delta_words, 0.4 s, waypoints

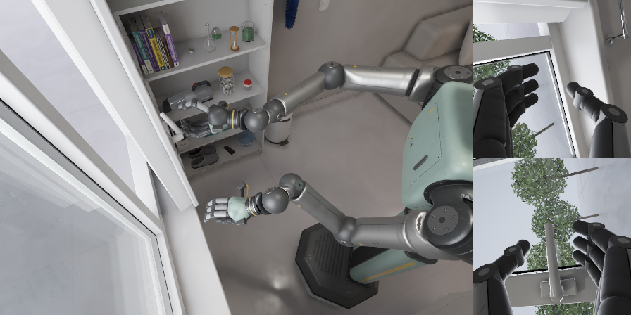R -198 545 536, -100 -2 8, -3 99 -10, 57, tips 0 -39 145, 23 35 147, 0 36 147, -23 35 147. L -116 773 287, -84 55 1, 54 83 -12, 37, tips 0 29 145, 23 -26 147, 0 -26 147, -23 -26 147. Camera 1955, -4 82 56, 100 5 0

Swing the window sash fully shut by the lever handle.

R right 65 down 25 away 54 tipnear 1 tipright 17 open 16t500492500i500509500m500508500r500509500 L right 11 up 60 away 86 tipnear 1 tipleft 10 open 1t500501501i500499500m500499500r500499500
